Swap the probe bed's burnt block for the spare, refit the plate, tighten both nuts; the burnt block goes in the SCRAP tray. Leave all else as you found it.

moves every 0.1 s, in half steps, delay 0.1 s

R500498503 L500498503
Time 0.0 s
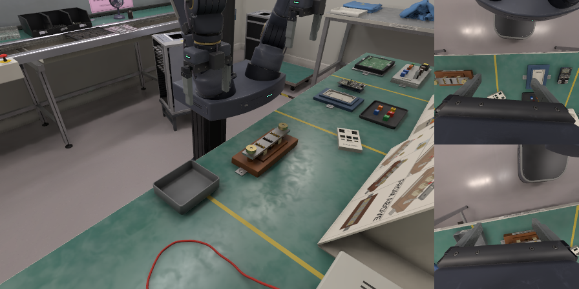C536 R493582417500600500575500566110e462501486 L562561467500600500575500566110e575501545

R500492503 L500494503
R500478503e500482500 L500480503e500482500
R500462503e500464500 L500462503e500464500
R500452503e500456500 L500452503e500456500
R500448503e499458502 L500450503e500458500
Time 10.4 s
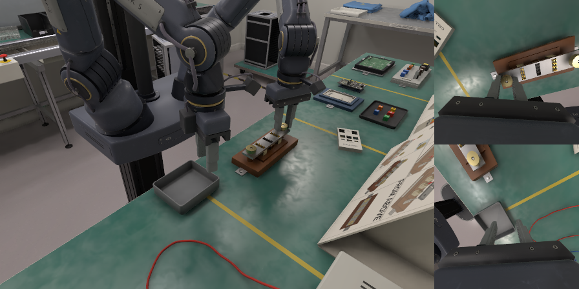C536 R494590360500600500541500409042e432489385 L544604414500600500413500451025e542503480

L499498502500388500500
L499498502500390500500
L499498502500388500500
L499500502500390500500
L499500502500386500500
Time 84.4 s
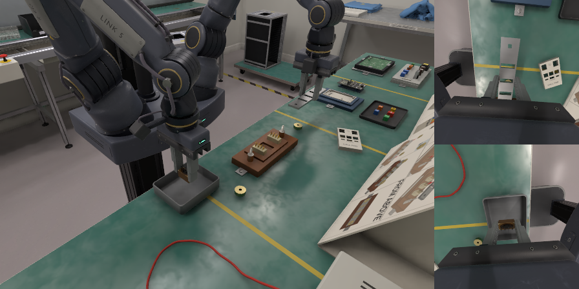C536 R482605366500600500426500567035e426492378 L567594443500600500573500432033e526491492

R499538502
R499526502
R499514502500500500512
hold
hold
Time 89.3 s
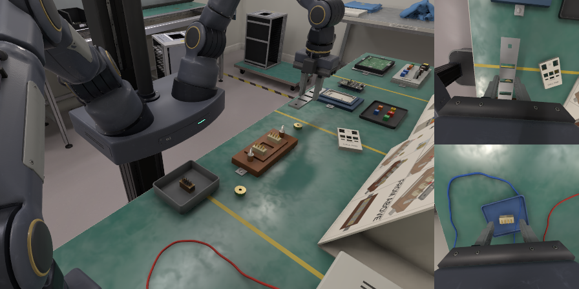C536 R458606279500600500555500584056e433519348 L567594443500600500573500432033e526491492

R497530503
R500518503
hold
hold
hold
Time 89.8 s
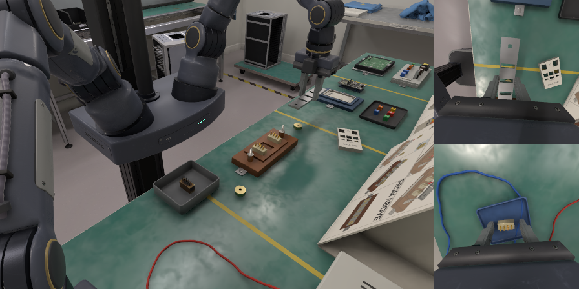C536 R458612279500600500555500584056e433521347 L567594443500600500573500432033e526491492

R499498502500500500468
hold
hold
hold
hold
hold
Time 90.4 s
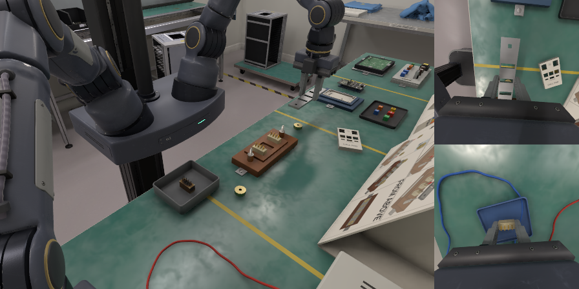C536 R458612279500600500555500584035e433521347 L567594443500600500573500432033e526491492

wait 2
R499476502
R500452503
R504426511500496500500
R512416523500492500500
R530436552500484500500
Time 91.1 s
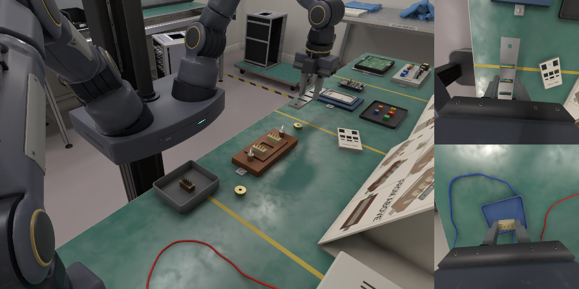C536 R458601281500600500553500585035e433518349 L567594443500600500573500432033e526491492

R547470579500474500500
R556490591500470500500
R556496593500470500500
R556498593500470500500
R557498595503468500500
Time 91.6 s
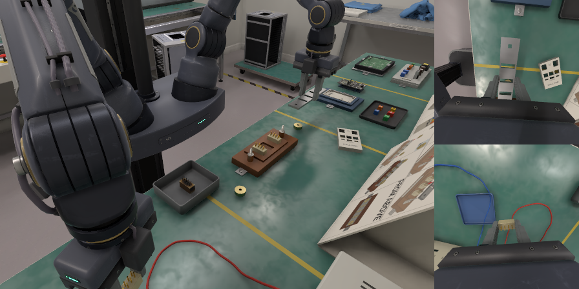C536 R471595302500600499531501595035e432504361 L567594443500600500573500432033e526491492

R556498593502470501500
R557500595500470500500
R557498595500468500500
R556498593501468498500
R557498595501468498500
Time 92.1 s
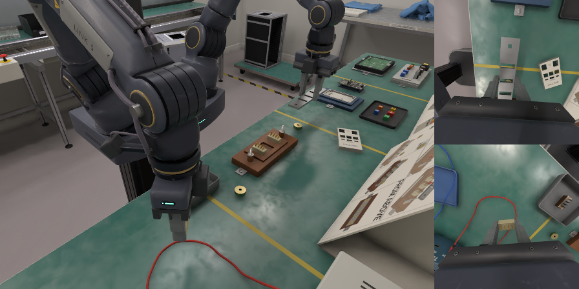C536 R487595327500600500502500600035e433498369 L567594443500600500573500432033e526491492

R554500592500470500500
R554498592500470500500
R554498592500470500500e531494522
R556498591500470500500
R556500593502470501500
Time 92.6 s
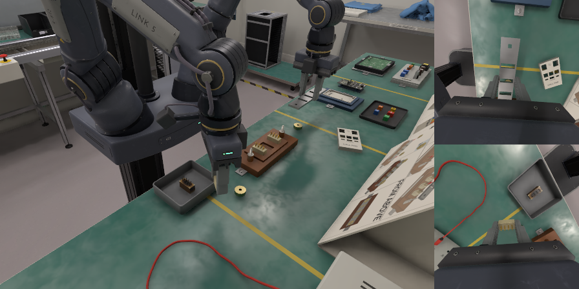C536 R502595352500600499474501597035e438495375 L567594443500600500573500432033e526491492

R556500593503470500500
R556498593501468498500
R557498592501470498500
R556498593500470500500
R557498595500468500500
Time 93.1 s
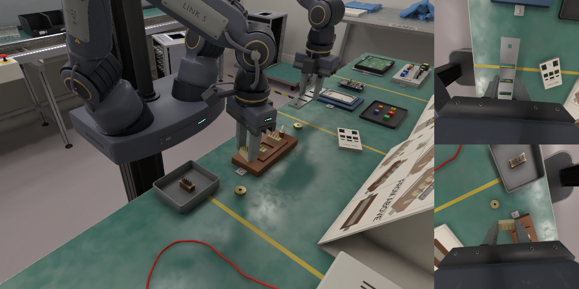C536 R517595376500600500448500585035e448496380 L567594443500600500573500432033e526491492

R556500593500468500500
R552508588501472498500
R547516582501474498500
R530526552501482498500
R512532523498492499500
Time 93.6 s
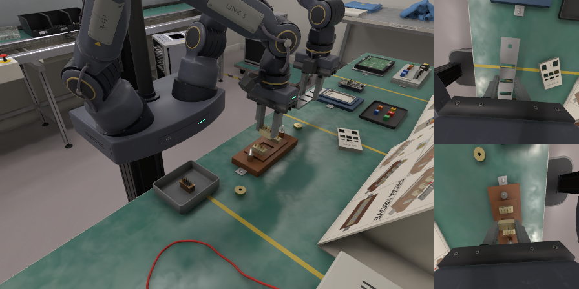C536 R530597398499600500429499570035e463500387 L567594443500600500573500432033e526491492

R502524507
hold
hold
hold
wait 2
R495500496
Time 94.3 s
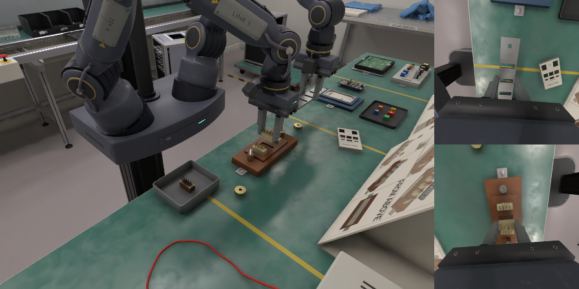C536 R532602401500600499426500567035e466502388 L567594443500600500573500432033e526491492

hold
hold
hold
R498504499504500495500
R498510499507500488500
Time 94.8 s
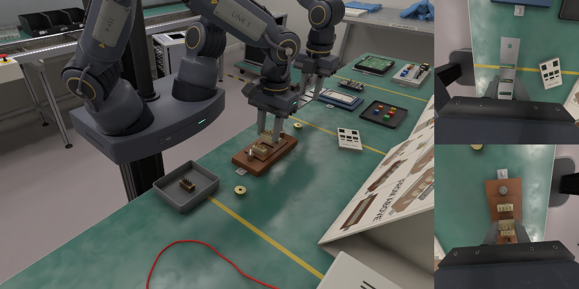C536 R532602401500600500426500567035e466502388 L567594443500600500573500432033e526491492

R498514499507500485500
R498514499505500484500
R497514500503500490500
R497510500
R499506502
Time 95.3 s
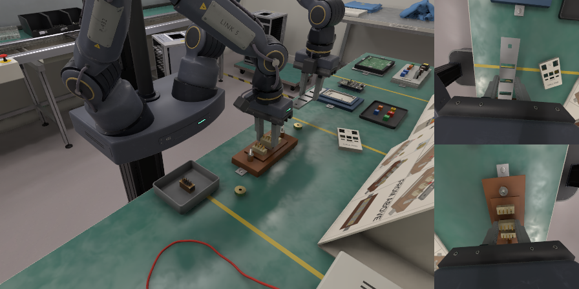C536 R532606400511599505426505567035e463501385 L567594443500600500573500432033e526491492

R497502500
R493502499
R490500500
R490500500499500502500
R490500500498500506500
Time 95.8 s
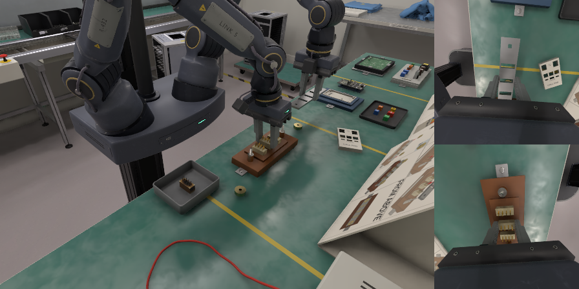C536 R531607400511599505427505568035e463501385 L567594443500600500573500432033e526491492

R490502500496500512500
R492502501495500516500
R493504499495500516500
R494506501496500512500
R494506501
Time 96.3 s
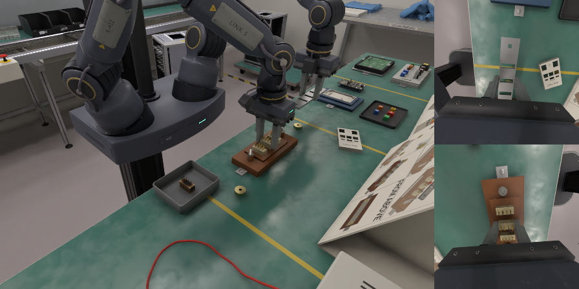C536 R531607400502600501426501567035e467503387 L567594443500600500573500432033e526491493

R497506500
R497504500500500503500
hold
R497502500
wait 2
R497498500
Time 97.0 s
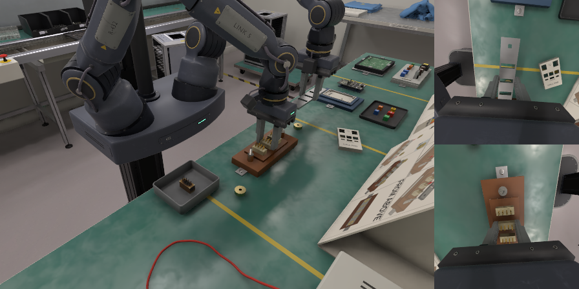C536 R531608401500600500426500567035e469504387 L567594443500600500573500432033e526491492

hold
hold
hold
R497498500500500500515
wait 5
R500496500
R498486499
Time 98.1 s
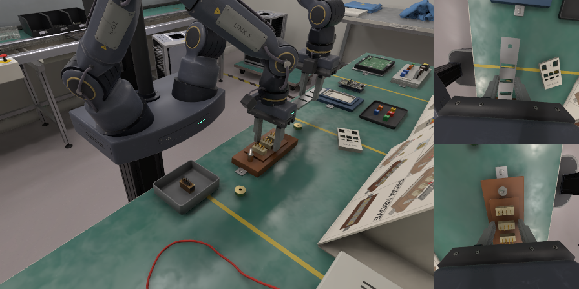C536 R531608401500600500426500567050e469504387 L567594443500600500573500432033e526491492

R496470499500498500500
R494446495500492500500
R489438481500474500496 L492498494
R475456454500438500500 L479498478
R463478434500408500500 L461498456
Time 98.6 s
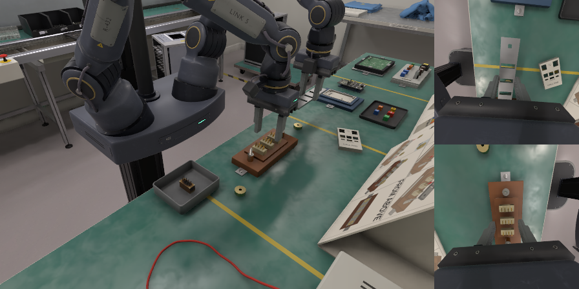C536 R531600400500600500423500564050e464501386 L567594443500600500573500432033e526491492

R456490424500394500500 L442498435
R458496425500392500500 L429496423
R458500425500392500500 L424498416
R459500426498394499500 L427498416
R461500428498396499500 L425498417
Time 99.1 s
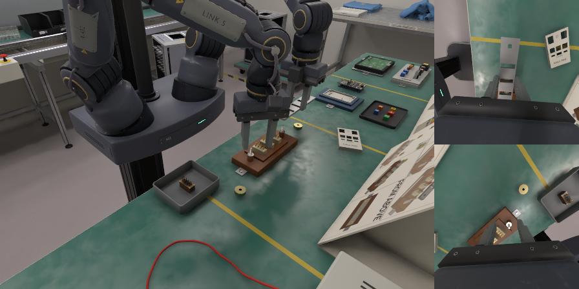C536 R521596380500600500404500473046e451502372 L552594425500600500573500432033e525491484

R461508433500400500500 L425500417
R467534445500418500500 L429504420
R477554461500442500500 L440510431
R489554481500470500500 L459524455
R497536497 L482528481
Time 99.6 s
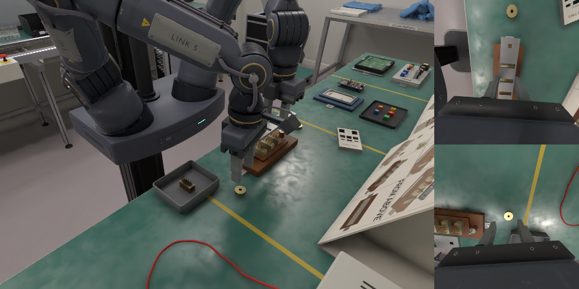C536 R512603363500600501452501412046e443507361 L534595403500600501573500432033e523493468

R500518503 L495516496
L499504502
hold
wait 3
R500498503 L500498503
L501498506
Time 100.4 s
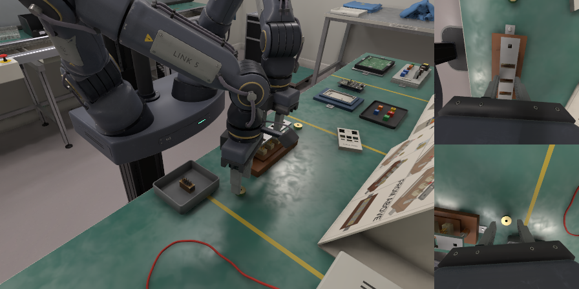C536 R512608363500600501456501410046e444510359 L532600400500600500573500432033e523495464

R499498504
hold
R500498503
hold
L500500500
L498504499
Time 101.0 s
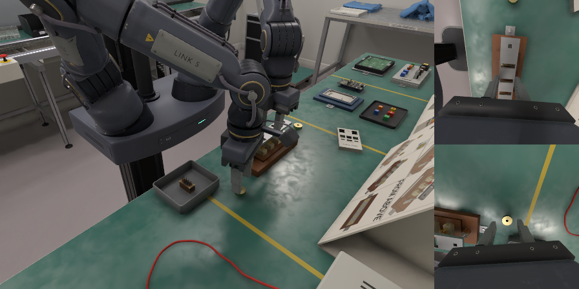C536 R512608363500600501456501410046e444510359 L532600401500600500573500432033e523495464

L497506500
L499508502
L499508502
L499508502
L499508502
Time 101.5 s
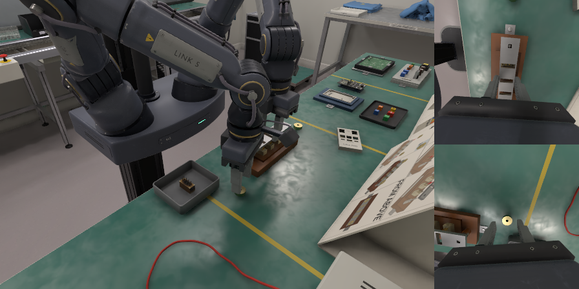C536 R512608363500600501456501410046e444510359 L532602400500600500573500432033e523495463

L500508503
L500508503
L499508502
L497508500
L499508502
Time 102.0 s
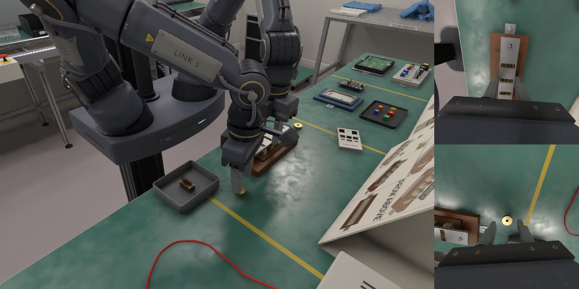C536 R512608363500600501456501410046e444510359 L532604401500600500573500432033e524496461

L499508502
hold
hold
L499498502
hold
hold
hold
L499498502500500500517
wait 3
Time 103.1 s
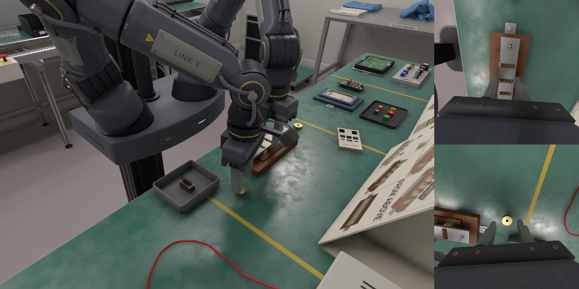C536 R512608363500600501456501410046e444510359 L532606401500600500573500432033e524497461

hold
hold
R499502502
R497510500 L499496502
R497520500 L499490502
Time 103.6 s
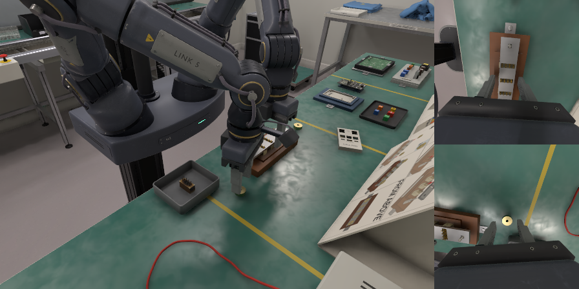C536 R512608363500600501456501410046e444510359 L532605401500600500573500432050e524497461

R497526500 L499484502
R499530502 L499478502
R499522502 L499474502
R499512502497500500500 L499476502
R499504502 L499484502
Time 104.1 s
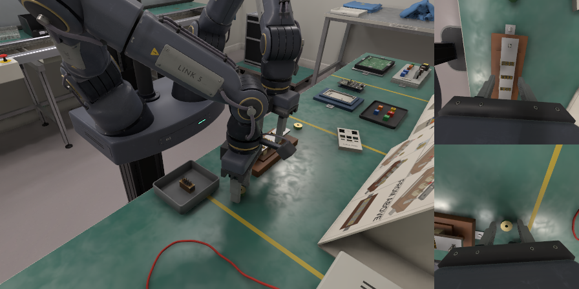C536 R512615363500600500456500410046e447512358 L532600401500600500573500432050e523495463

hold
hold
R499498502500500500469
hold
hold
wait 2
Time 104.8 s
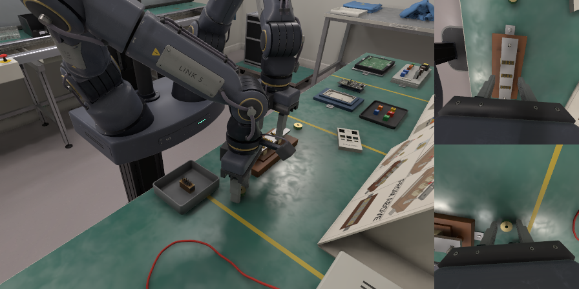C536 R512615363500600500456500410042e447512358 L532599400500600500573500432050e523495464

hold
hold
hold
L508484512
L521472525500498500496
L542478547500490500500
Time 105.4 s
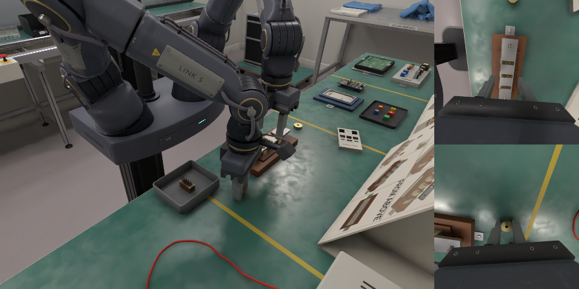C536 R512615363500600500456500410023e447512358 L533598401500600500573500432050e523494465

L555490562500476500500
L547498556500444500500
L530498537500414500500
L518498522500400500500
L515498517500400500500
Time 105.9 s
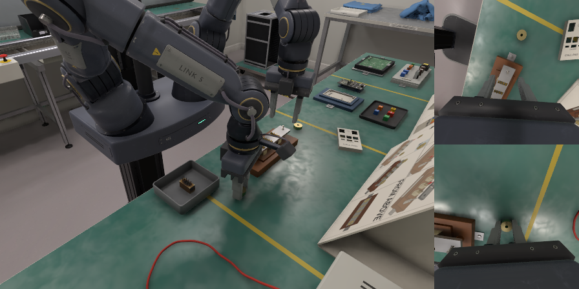C536 R512615363500600500456500410023e447512358 L543595413500600500594500466046e523491474

L513500516500398500500
L512500517500396500500
L512498517501398498500
L513498516500398500500
L513500516500398500500
